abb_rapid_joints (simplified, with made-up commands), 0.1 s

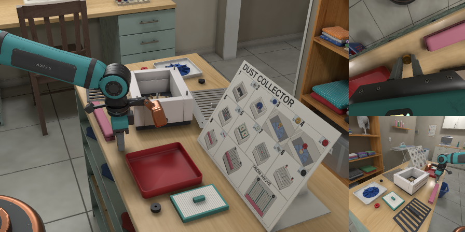R joints 45 -1 109 0 72 -12, 464 -404 20, 0 0 -100, 54 84 0, 23. Camera -144 -1240 775, 60 59 -54, 70 -71 1
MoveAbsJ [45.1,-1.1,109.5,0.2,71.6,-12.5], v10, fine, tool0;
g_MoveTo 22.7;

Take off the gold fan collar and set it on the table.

MoveAbsJ [45.1,-0.9,110.0,0.2,70.9,-12.5], v50, fine, tool0;
g_MoveTo 0.0;
